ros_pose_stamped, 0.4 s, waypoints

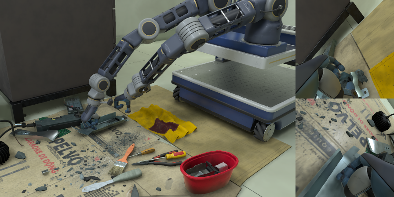R 809 -263 12, -28 6 -96, 96 -7 -28, 0, tips 18 37 68, 16 32 100, 5 37 63, -8 34 55. L 641 -276 48, 2 -6 -100, -29 96 -7, 21, tips 14 -16 90, 14 -63 91, 5 -37 62, -8 -34 55. Camera 1380 792 697, -59 -70 -41, -77 64 2
right_pose: {position: {x: 0.8087, y: -0.2633, z: 0.0118}, orientation: {x: -0.727, y: -0.671, z: 0.082, w: 0.120}}
right_gripper: {position: 0.0000}
right_thumb: {thumb_x: 0.0178, thumb_y: 0.0368, thumb_z: 0.0676}
right_index: {index_x: 0.0161, index_y: 0.0318, index_z: 0.1001}
right_middle: {middle_x: 0.0054, middle_y: 0.0366, middle_z: 0.0627}
right_ring: {ring_x: -0.0084, ring_y: 0.0342, ring_z: 0.0552}
left_pose: {position: {x: 0.6413, y: -0.2756, z: 0.0476}, orientation: {x: -0.146, y: 0.989, z: -0.033, w: 0.003}}
left_gripper: {position: 0.0205}
left_thumb: {thumb_x: 0.0137, thumb_y: -0.0165, thumb_z: 0.0905}
left_index: {index_x: 0.0135, index_y: -0.0626, index_z: 0.0915}
left_middle: {middle_x: 0.0054, middle_y: -0.0366, middle_z: 0.0620}
left_ring: {ring_x: -0.0084, ring_y: -0.0338, ring_z: 0.0551}

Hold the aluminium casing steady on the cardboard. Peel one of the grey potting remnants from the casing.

right_pose: {position: {x: 0.8063, y: -0.2627, z: 0.0086}, orientation: {x: -0.727, y: -0.671, z: 0.084, w: 0.120}}
right_thumb: {thumb_x: 0.0185, thumb_y: 0.0377, thumb_z: 0.0683}
right_index: {index_x: 0.0142, index_y: 0.0384, index_z: 0.1033}
right_middle: {middle_x: 0.0053, middle_y: 0.0364, middle_z: 0.0627}
right_ring: {ring_x: -0.0084, ring_y: 0.0332, ring_z: 0.0552}
left_pose: {position: {x: 0.6269, y: -0.2794, z: 0.0182}, orientation: {x: -0.095, y: 0.995, z: -0.036, w: 0.004}}
left_gripper: {position: 0.0220}
left_thumb: {thumb_x: 0.0137, thumb_y: -0.0155, thumb_z: 0.0907}
left_index: {index_x: 0.0134, index_y: -0.0636, index_z: 0.0916}
left_middle: {middle_x: 0.0050, middle_y: -0.0367, middle_z: 0.0624}
left_ring: {ring_x: -0.0085, ring_y: -0.0340, ring_z: 0.0548}
